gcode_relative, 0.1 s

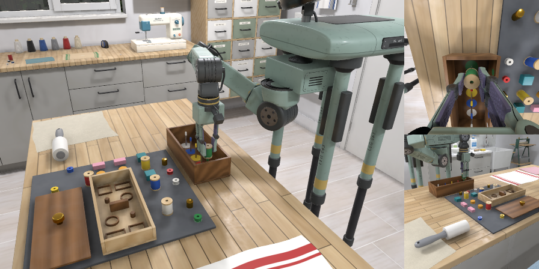R 516 49 103, 0 0 -100, 100 0 0, 28. Base. Camera 871 841 585, -35 -82 -45, -92 39 0

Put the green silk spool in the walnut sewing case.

G91 G1 X0.0 Y0.0 Z-2.1 A0.0 B0.0 C0.0 S22.4
